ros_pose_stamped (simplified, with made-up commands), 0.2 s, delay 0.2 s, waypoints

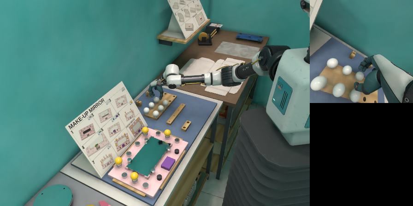R 425 -632 105, -1 0 -100, 72 -70 -1, 41, tips 15 19 125, 24 74 125, 7 75 125, -10 40 66, -22 39 60. Base. Camera 574 660 1024, -8 -80 -60, -99 13 -3
pose: {position: {x: 0.4253, y: -0.6319, z: 0.1051}, orientation: {x: -0.921, y: -0.389, z: 0.003, w: 0.003}}
gripper: {position: 0.0410}
thumb: {thumb_x: 0.0153, thumb_y: 0.0187, thumb_z: 0.1246}
index: {index_x: 0.0237, index_y: 0.0743, index_z: 0.1251}
middle: {middle_x: 0.0066, middle_y: 0.0751, middle_z: 0.1254}
ring: {ring_x: -0.0099, ring_y: 0.0402, ring_z: 0.0659}
little: {little_x: -0.0216, little_y: 0.0389, little_z: 0.0596}
base: {forward: 0.0000, left: 0.0000, turn_left: 0.000}

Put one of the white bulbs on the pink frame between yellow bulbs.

pose: {position: {x: 0.4247, y: -0.6621, z: 0.1039}, orientation: {x: -0.932, y: -0.363, z: 0.001, w: -0.002}}
gripper: {position: 0.0413}
thumb: {thumb_x: 0.0153, thumb_y: 0.0188, thumb_z: 0.1246}
middle: {middle_x: 0.0065, middle_y: 0.0751, middle_z: 0.1254}
ring: {ring_x: -0.0102, ring_y: 0.0404, ring_z: 0.0661}
little: {little_x: -0.0214, little_y: 0.0391, little_z: 0.0596}
base: {forward: -0.0003, left: 0.0005, turn_left: 0.000}
